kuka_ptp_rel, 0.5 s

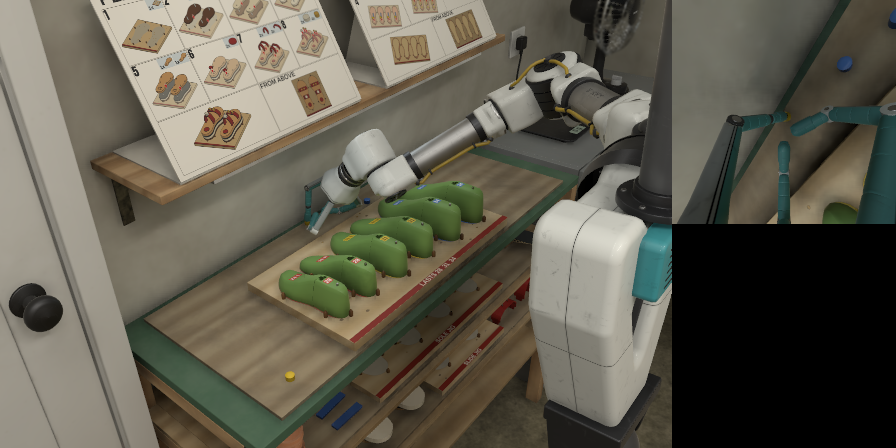R joints 90 48 -116 97 37 -44 -100, 776 -257 21, 65 1 -76, -76 -1 -65, 9, tips 0 -1 199, 14 8 146, -14 8 146. Torso joints 319. Base. Camera -148 606 785, 59 -61 -53, -74 -67 -5

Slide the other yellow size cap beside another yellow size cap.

PTP_REL {A1 -0.88, A2 -3.92, A3 1.11, A4 1.13, A5 -1.34, A6 -4.21, A7 3.63}
